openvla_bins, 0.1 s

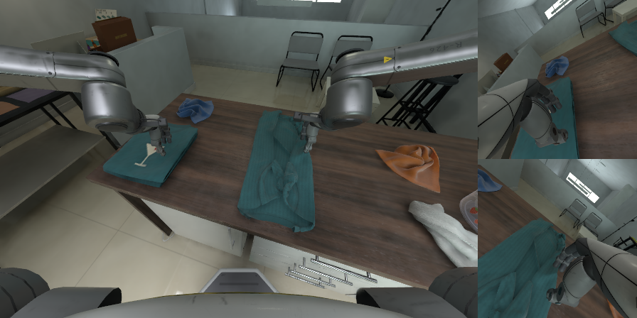R 229 -56 546, 0 65 76, 25 -73 63, 45, tips 14 20 134, 25 81 135, 6 81 135, -11 82 131. L -250 -45 538, 0 66 75, 13 75 -65, 42, tips 14 -21 134, 25 -80 136, 7 -80 135, -11 -81 131. Base. Head 0 49. Camera 1378, 0 -66 -75

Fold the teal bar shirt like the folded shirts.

129 123 133 128 128 128 110 128 128 128 128 128 128 128 128 128 128 128 128 128 128 128 128 128 128 104 128 128 128 128 128 128 128 128 128 128 128 128 128 128 128 128 128
